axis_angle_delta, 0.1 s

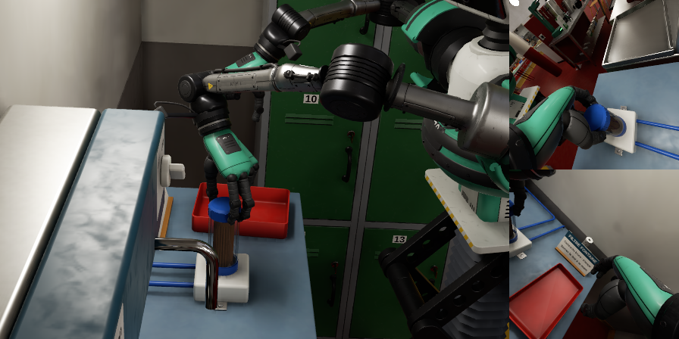R 432 -292 220, 0 0 -100, 100 8 0, 62, tips 15 8 124, 24 86 126, 6 85 125, -10 40 66, -21 39 60. L 482 -4 169, 1 0 -100, 53 -85 0, 49, tips 15 -14 124, 24 -79 125, 6 -79 125, -10 -43 56, -22 -42 51. Base. Camera 613 1205 885, -13 -88 -46, -99 12 5

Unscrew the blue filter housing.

right position: 0.1 0.1 0.0; gripper: 6.3; thumb: 0.0 -0.1 0.0; index: 0.0 0.0 0.0; middle: 0.0 0.0 0.0; ring: 0.0 0.0 -0.1; little: 0.0 0.0 0.0
left position: 0.2 0.1 0.1; rotation: -0.04 0.06 1.00 1.0; gripper: 3.4; thumb: 0.6 -4.8 -1.8; index: -0.2 2.4 -0.5; middle: 0.0 2.4 -0.8; ring: 0.0 0.0 0.0; little: 0.1 0.1 0.1
base: 0.0 0.0 0.0
